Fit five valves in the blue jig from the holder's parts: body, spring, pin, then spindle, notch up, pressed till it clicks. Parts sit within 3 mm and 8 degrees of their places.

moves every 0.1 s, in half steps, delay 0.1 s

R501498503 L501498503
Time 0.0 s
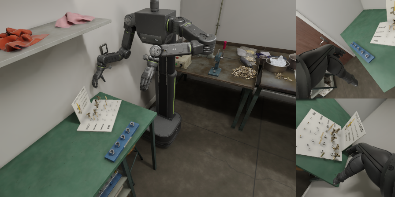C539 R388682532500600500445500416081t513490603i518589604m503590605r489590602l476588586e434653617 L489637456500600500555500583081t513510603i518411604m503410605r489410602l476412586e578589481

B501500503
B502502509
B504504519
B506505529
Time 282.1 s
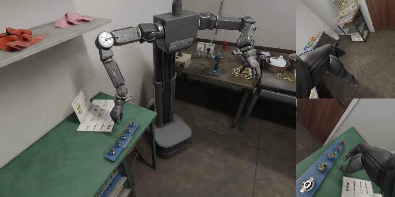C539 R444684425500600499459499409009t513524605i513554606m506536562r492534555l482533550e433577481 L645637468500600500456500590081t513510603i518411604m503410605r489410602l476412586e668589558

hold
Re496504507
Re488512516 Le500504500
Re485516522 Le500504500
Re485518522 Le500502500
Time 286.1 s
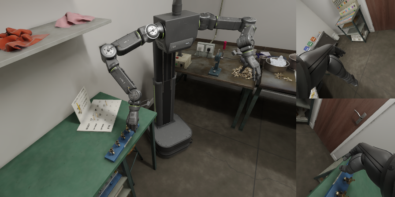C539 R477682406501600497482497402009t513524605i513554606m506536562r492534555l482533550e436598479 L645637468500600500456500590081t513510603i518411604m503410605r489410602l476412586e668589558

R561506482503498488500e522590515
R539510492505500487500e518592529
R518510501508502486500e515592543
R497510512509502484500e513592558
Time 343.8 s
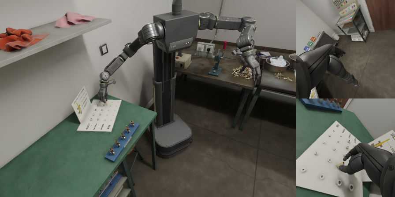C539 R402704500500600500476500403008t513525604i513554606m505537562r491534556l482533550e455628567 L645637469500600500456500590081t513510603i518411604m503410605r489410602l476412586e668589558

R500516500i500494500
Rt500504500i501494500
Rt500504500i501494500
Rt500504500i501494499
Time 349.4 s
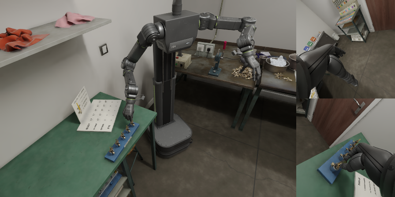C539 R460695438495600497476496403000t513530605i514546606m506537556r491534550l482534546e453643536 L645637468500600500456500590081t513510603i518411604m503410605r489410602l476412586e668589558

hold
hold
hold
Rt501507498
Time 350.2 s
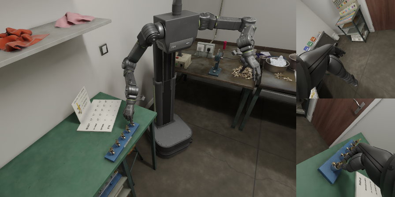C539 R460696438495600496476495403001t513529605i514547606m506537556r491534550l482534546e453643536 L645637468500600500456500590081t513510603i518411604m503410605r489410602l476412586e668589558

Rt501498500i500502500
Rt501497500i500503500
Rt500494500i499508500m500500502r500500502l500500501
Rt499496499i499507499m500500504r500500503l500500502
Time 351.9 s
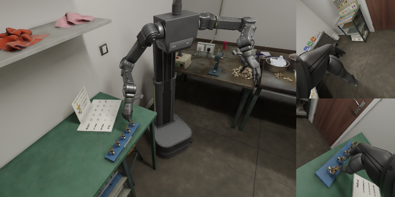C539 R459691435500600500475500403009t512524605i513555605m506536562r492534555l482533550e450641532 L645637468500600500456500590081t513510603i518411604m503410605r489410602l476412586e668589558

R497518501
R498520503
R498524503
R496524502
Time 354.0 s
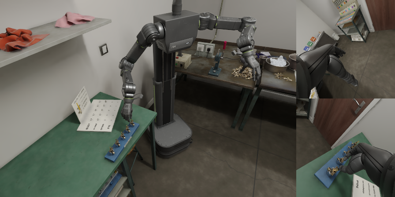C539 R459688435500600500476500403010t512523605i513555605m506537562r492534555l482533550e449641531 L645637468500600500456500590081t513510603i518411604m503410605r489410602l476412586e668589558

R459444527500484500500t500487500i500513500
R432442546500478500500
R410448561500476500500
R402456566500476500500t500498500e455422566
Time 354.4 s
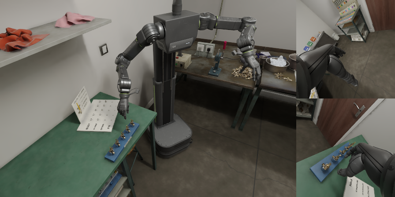C539 R450680440500600500486500401029t512511605i513568605m506537562r492534555l482533550e440631537 L645637468500600500456500590081t513510603i518411604m503410605r489410602l476412586e668589558

R414466557500480500500e478448559
R431476544500484500500e497476545
R456486528
R478492515
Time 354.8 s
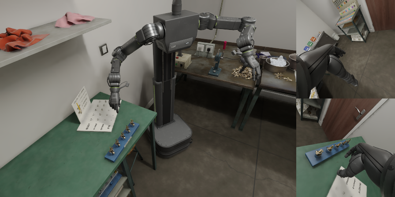C539 R439676448500600500495500400029t512510605i513568605m506537562r492534555l482533550e438625545 L645637469500600500456500590081t513510603i518411604m503410605r489410602l476412586e668589558

R492496507499498502500
hold
hold
hold
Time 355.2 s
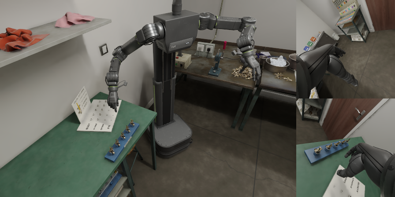C539 R437675448500600500496500400029t512510605i513568605m506537562r492534555l482533550e438625546 L645637468500600500456500590081t513510603i518411604m503410605r489410602l476412586e668589558

hold
hold
hold
hold
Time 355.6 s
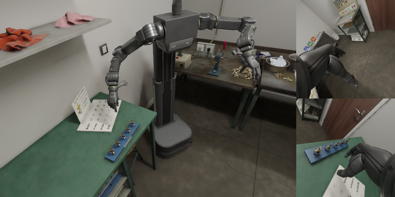C539 R437675448500600500496500400029t512510605i513568605m506537562r492534555l482533550e438625546 L645637468500600500456500590081t513510603i518411604m503410605r489410602l476412586e668589558

hold
hold
hold
hold
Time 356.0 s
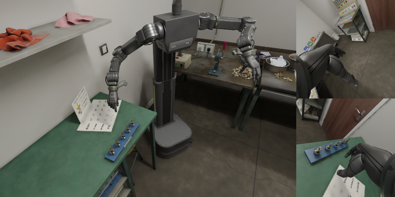C539 R437675448500600500496500400029t512510605i513568605m506537562r492534555l482533550e438625546 L645637468500600500456500590081t513510603i518411604m503410605r489410602l476412586e668589558

done
